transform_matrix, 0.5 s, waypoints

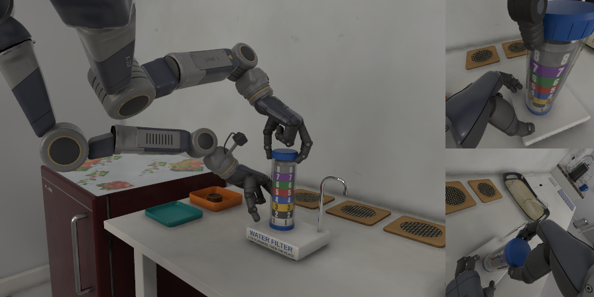R 593 -88 210, 0 0 -100, 39 -92 0, 52, tips 13 13 124, 24 80 125, 6 80 125, -10 42 56, -22 42 51. L 592 -46 61, -1 -54 -84, -100 0 1, 73, tips 15 -3 124, 24 -90 126, 6 -91 125, -10 -40 66, -22 -39 60. Base. Camera -76 -592 388, 67 72 -19, 73 -68 1
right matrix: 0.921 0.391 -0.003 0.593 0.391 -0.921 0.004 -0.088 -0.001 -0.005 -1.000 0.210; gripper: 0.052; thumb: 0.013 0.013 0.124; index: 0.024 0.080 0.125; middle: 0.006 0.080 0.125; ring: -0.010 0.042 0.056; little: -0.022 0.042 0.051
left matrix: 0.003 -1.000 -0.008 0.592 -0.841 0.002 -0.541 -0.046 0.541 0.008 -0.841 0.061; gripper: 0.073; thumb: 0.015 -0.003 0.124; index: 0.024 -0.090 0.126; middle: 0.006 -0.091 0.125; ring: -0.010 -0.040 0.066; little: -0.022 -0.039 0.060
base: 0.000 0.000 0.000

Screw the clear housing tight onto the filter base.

right matrix: 0.998 0.070 -0.001 0.593 0.070 -0.998 -0.002 -0.091 -0.001 0.002 -1.000 0.210; gripper: 0.059; thumb: 0.013 0.009 0.124; index: 0.024 0.084 0.125; middle: 0.006 0.084 0.126; little: -0.021 0.042 0.051
left matrix: -0.001 -1.000 -0.001 0.592 -0.840 0.001 -0.543 -0.047 0.543 0.000 -0.840 0.061; thumb: 0.015 -0.002 0.124; index: 0.023 -0.090 0.126; little: -0.021 -0.039 0.059
base: -0.001 0.000 0.000
